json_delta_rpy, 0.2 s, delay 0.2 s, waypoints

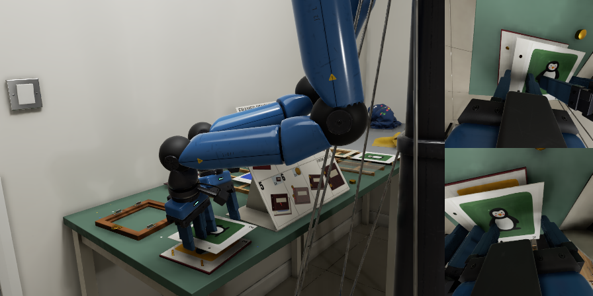R 321 133 53, -29 8 -95, -1 -100 -8, 91. L 324 243 53, 9 -25 -96, -1 -97 25, 35. Base. Camera -201 824 433, 58 -78 -21, -81 -59 -5

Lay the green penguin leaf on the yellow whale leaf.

{"right": {"position": {"x": 8.0, "y": 23.1, "z": -12.0}, "rotation": {"roll": 0.8, "pitch": -0.1, "yaw": 0.0}, "grip": 0.95}, "left": {"position": {"x": 7.1, "y": 17.5, "z": -14.0}, "rotation": {"roll": -0.7, "pitch": 0.1, "yaw": 0.1}, "grip": 0.35}, "base": {"forward": 0.2, "left": 0.1, "turn_left": 0.0}}
